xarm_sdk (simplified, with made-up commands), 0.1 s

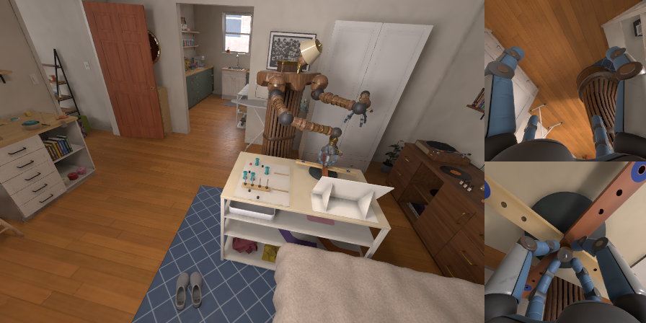R 634 -4 911, 0 0 -100, -72 -70 0, 37, tips 0 -28 179, 29 0 179, 0 28 179, -29 0 178. L 250 666 1079, 0 0 -100, 95 -31 0, 195, tips 0 110 179, 110 0 179, 0 -110 179, -110 0 179. Base. Camera 1699 -1247 1790, -78 34 -53, 37 93 6
right.set_servo_cartesian([633.9, -4.4, 910.8, -179.9, -0.1, -45.7])
right.set_gripper_position(161)
right.move_thumb(0.0, -28.3, 178.7)
right.move_index(28.7, 0.4, 179.2)
right.move_middle(0.4, 28.3, 178.6)
right.move_ring(-28.6, -0.1, 178.4)
left.set_servo_cartesian([249.9, 666.4, 1078.9, 180.0, 0.0, 72.0])
left.set_gripper_position(850)
left.move_thumb(0.0, 109.7, 178.8)
left.move_index(109.8, 0.0, 178.8)
left.move_middle(0.0, -109.8, 178.8)
left.move_ring(-109.8, 0.0, 178.8)
base.move(0.0, 0.0, 0.0)

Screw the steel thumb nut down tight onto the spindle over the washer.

right.set_servo_cartesian([634.1, -4.3, 911.0, -179.8, -0.1, -46.3])
right.set_gripper_position(156)
right.move_thumb(0.0, -27.3, 178.7)
right.move_index(26.6, 0.4, 178.7)
right.move_middle(0.4, 27.3, 178.6)
right.move_ring(-27.5, 0.0, 178.4)
left.set_servo_cartesian([249.8, 666.3, 1078.7, 180.0, 0.0, 72.0])
